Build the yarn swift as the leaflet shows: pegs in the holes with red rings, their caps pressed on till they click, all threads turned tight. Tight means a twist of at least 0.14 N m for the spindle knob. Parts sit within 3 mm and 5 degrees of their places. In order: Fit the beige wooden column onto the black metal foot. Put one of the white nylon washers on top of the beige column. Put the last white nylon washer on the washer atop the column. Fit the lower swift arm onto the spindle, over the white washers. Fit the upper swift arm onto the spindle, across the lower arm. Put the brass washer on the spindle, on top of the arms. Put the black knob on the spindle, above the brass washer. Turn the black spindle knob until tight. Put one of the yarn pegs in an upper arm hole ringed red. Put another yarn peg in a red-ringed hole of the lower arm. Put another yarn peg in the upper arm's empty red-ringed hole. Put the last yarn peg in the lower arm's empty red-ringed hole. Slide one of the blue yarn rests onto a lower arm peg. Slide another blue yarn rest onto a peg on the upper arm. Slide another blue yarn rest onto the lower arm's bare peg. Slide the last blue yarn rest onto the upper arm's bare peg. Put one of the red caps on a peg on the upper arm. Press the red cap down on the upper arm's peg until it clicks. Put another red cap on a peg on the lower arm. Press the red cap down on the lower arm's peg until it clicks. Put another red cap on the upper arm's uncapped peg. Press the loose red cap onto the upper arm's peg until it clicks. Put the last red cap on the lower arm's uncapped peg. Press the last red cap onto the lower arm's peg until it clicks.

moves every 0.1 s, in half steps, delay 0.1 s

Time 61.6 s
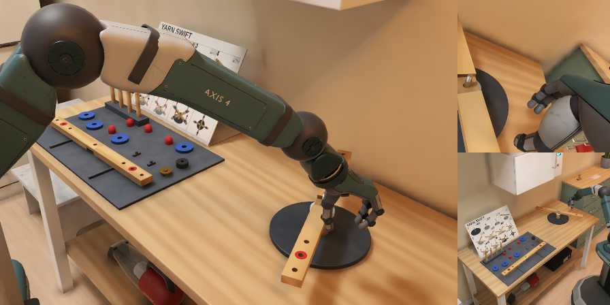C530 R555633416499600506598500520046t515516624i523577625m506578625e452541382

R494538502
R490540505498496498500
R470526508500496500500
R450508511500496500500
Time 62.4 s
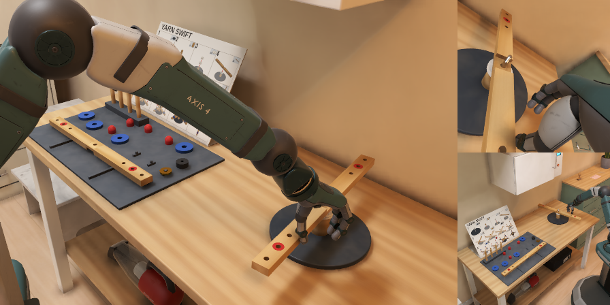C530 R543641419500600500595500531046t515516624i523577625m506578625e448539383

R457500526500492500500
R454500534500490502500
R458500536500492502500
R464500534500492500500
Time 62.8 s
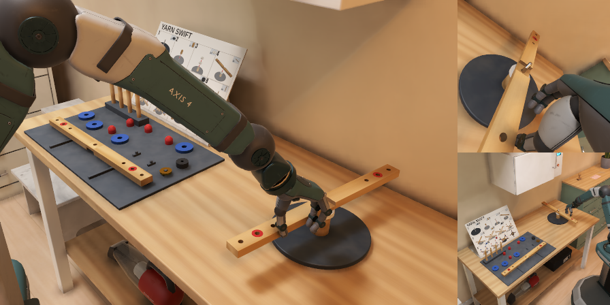C530 R534641425500600500593500537046t515516624i523577625m506578625e443535384

R470500530500492500500
R472500530500492502500i501500500
R478500529500494502500
R479500527500494500500
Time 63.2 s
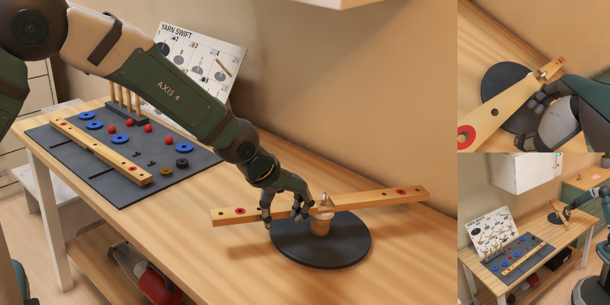C530 R527641431500600500591500542046t515516624i524577625m506578625e440534386

R483500525500494500500
R485500525500494500500
R489500523
R491500520500496500500
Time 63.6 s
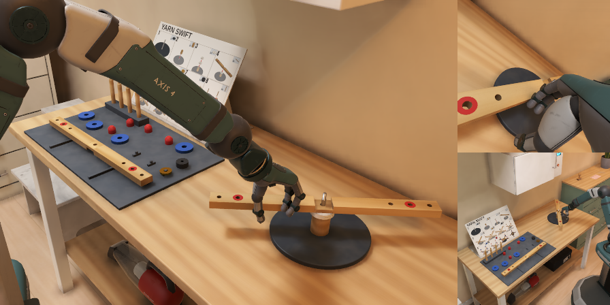C530 R524641436500600500589500546046t515516624i524577625m506578625e439534388

R493500516
R495500514500498500500
R495500510500498500500
R496500508
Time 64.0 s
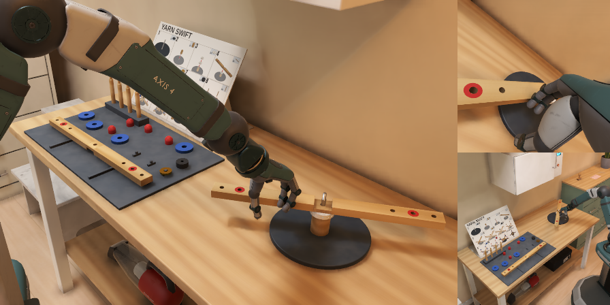C530 R523641439500600500588500548046t515516624i524577625m506578625e439534389

R498498506
hold
R500500502
R500500502
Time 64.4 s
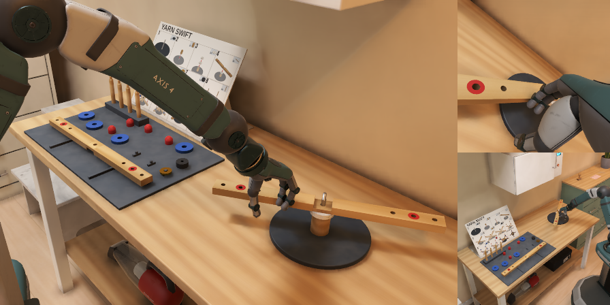C530 R522641440500600500588500548046t515516624i524577625m506578625e439534389

hold
R498500500500500500500
hold
R500496498
R498488494
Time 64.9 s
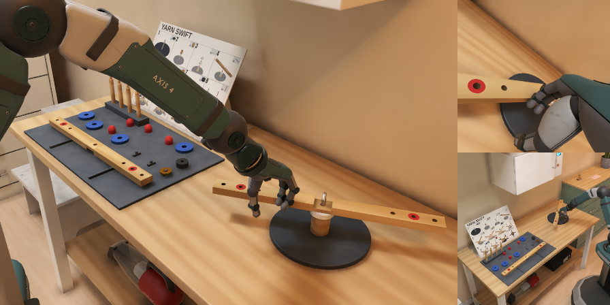C530 R522641440500600500588500548046t515516624i524577625m506578625e439534389

R498462494
R500434496
R500410500
R500396500
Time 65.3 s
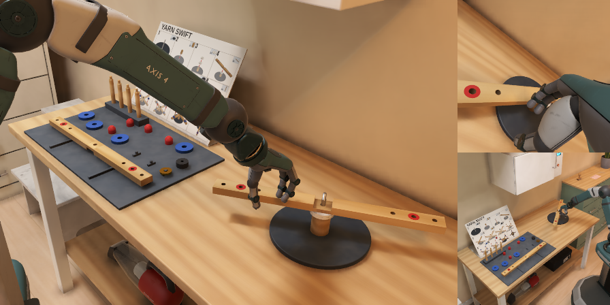C530 R522633440500600500588500548046t515516624i524577625m506578625e435531387

R498392502502504502500
R495396510504506504500
R482416535508506506500
R467442562510504505500
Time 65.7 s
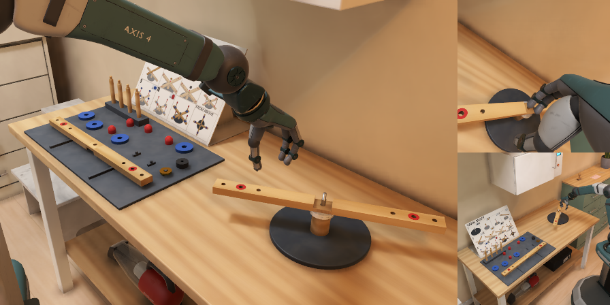C530 R521611440499600502589500546046t515516624i524577625m506578625e426526383

R448472575512502505500
R430494576512500507500
R418504570514500507500
R411510567514498507500
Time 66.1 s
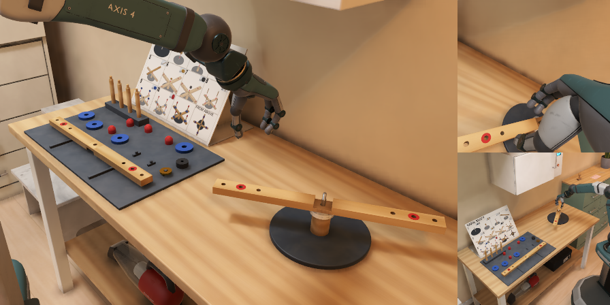C530 R511603455494599511589500545046t515516624i524577625m506578625e421525384

R409516565514498507500
R411522563514498507500
R411526563514498507500
R409528563514496507500
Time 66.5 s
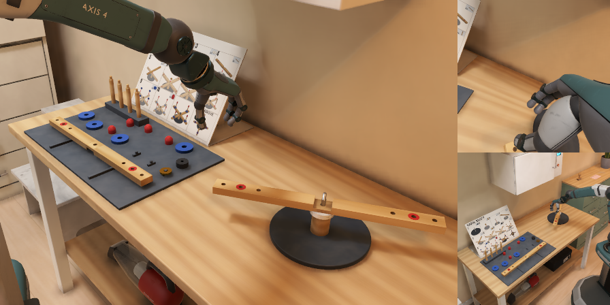C530 R494605467490598520589500546046t515516624i524577625m506578625e415523384

R411532563512496507500
R413534563513496509500
R411534563515494509500
R411532563514494507500
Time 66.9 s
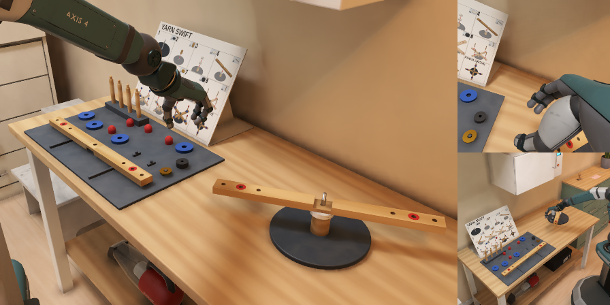C530 R474613482483594530588500548046t515516624i524577625m506578625e412523386

R411532563514494507500
R411534563513492509500
R411534563513492509500
R411534561515492509500
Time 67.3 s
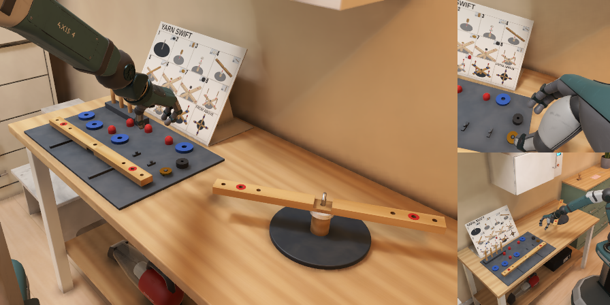C530 R455620495476589538585500553046t515516624i524577625m506578625e411525392

R411534561515492509500
R413534561512490507500
R413532563508488506500
R413534563506486504500
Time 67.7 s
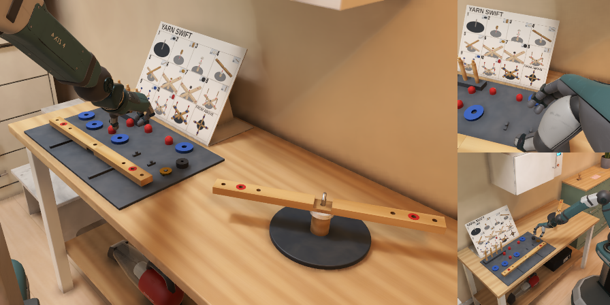C530 R437627508469584544582500558046t515516624i524577625m506578625e410528402

R417540558504484502500
R427548552502486502500
R446556539500490500500
R467558524500494500500
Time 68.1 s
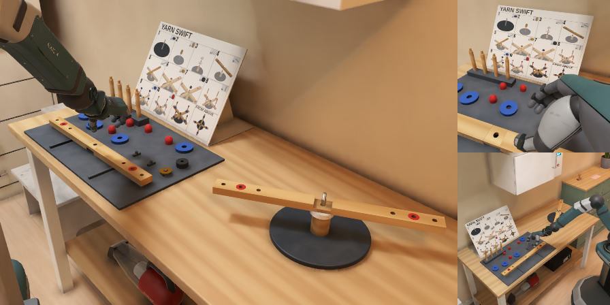C530 R419636521462582543575500566046t515516624i524577625m506578625e407534413

R485538511
hold
hold
R500500500500500500500
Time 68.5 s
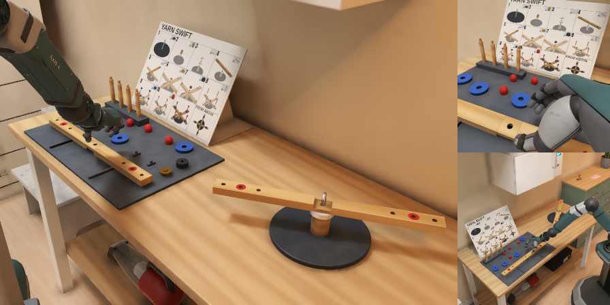C530 R415644524461582542573500568046t515516624i524577625m506578625e406539420

R500504500
R502520502498498496500
R504538504496496494500
R504546504496496496500
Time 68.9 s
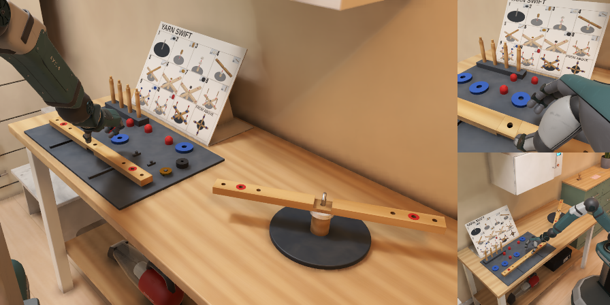C530 R415645524461583541572500569046t515516624i524577625m506578625e407540421

R502544502498498498500
R502536500
R502528500
R500514500
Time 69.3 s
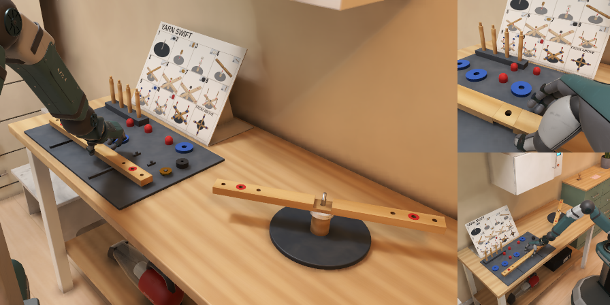C530 R415654524462584538571500570046t515516624i524577625m506578625e408545426

hold
hold
hold
Rt500505500i500495500m500495500
hold
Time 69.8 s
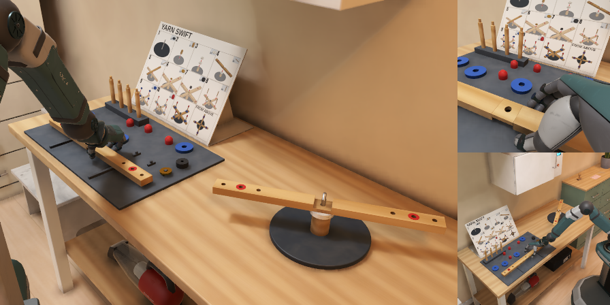C530 R415657524462584538571500570046t515516624i524577625m506577625e408546427

Ri500495500m500495500
Rt500504500i500495500m500495500
Ri500499500m500495500
Rt500503500m500495500
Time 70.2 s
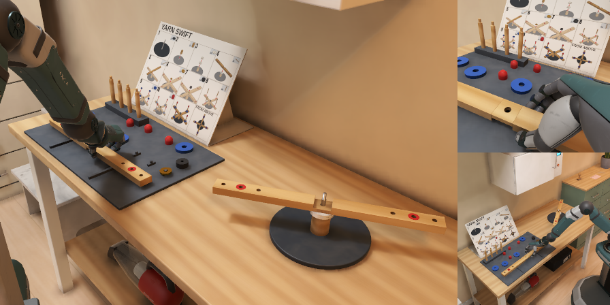C530 R416657524462584538571500570034t515521624i524571626m506571625e408546427

Rt500504499i499497499m500498499
Rt501516496i499491498m500493497
Rt502526492i498486496m500488495
Rt503528491i498485496m500486495
R500488500t503528491m499486495
R500468500
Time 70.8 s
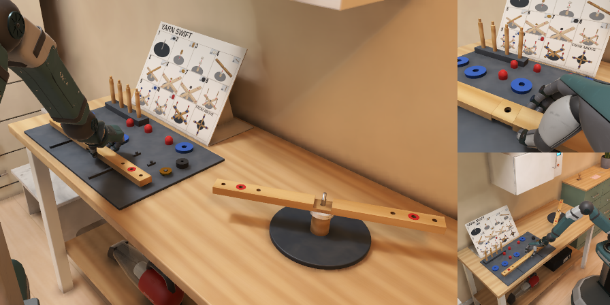C530 R415657524462584538571500570030t515524624i524569625m507569625e408546427

R512450491500502500500
R533438478500506500500
R552438465500510500500
R568442454500514500500
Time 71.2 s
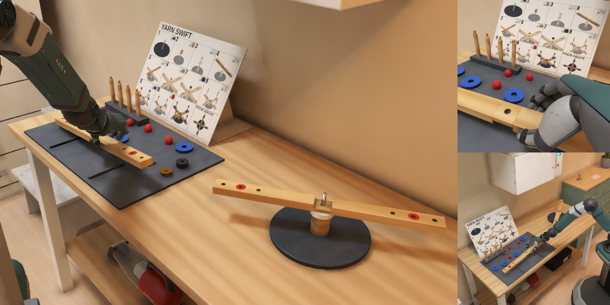C530 R420645521463584540573500568030t515524624i523569625m506569625e408540421

R575448448500516500500
R579450446500518500500
R579452446500518502500
R579452446500520502500
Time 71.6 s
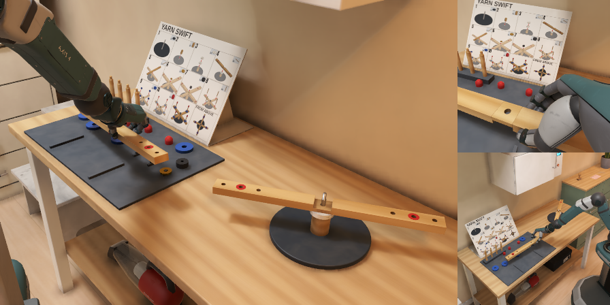C530 R437634510468584544581500559030t515524624i523569625m506569625e411532409

R581452444502520500500
R583450444502520500500
R581450446500520500500
R581452446500520500500
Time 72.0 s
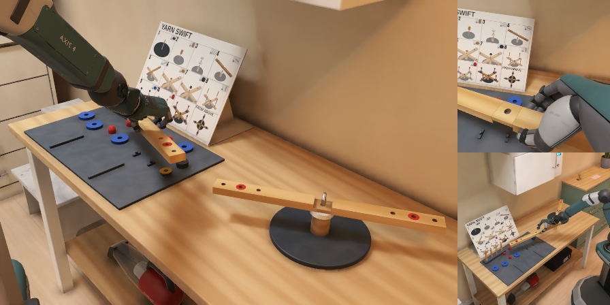C530 R454624499475583549589500546030t515524624i523569625m506569625e412527397

R583452446502522500500
R583452444502522500500
R583454444500522500500
R585458443500522500500
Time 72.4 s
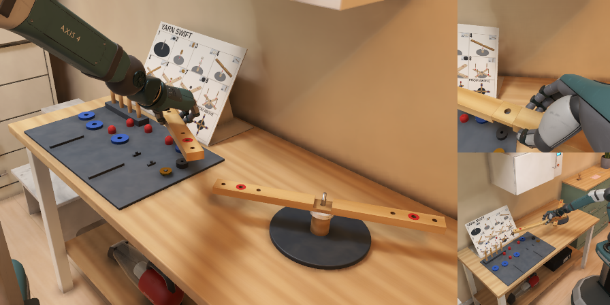C530 R471614487482583553595500532030t515524624i523569625m506569625e412524388

R587462441502522500500
R589466441502522500500
R589470439502522500500
R591476439502522500500
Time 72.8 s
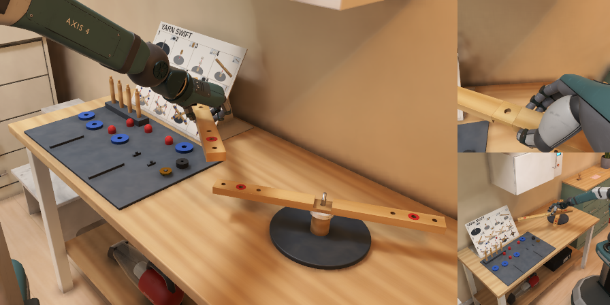C530 R490606475491582556599500516030t515524624i523569625m506569625e412523383

R591482437502522500500t502528491
R593486437502522500500
R593490437502522498500
R593496437502520498500
